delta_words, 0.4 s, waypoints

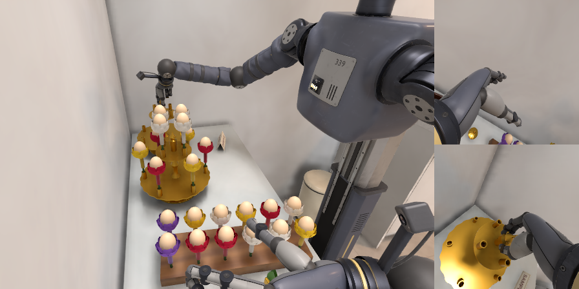R -242 458 1059, -1 100 -1, -36 0 93, 20, tips 15 28 124, 24 63 125, 5 63 125, -10 43 56, -22 42 51. L 23 284 197, -74 16 65, 67 10 74, 96, tips 15 12 123, 21 -106 124, 4 -106 125, -13 -107 122, -28 -104 102. Base. Camera 691, 2 53 85, 100 -3 0

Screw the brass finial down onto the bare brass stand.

R right 0 ccw 3 open 1t500498500i500501500m499501500r500500500l501499501 L right 0 B500500500
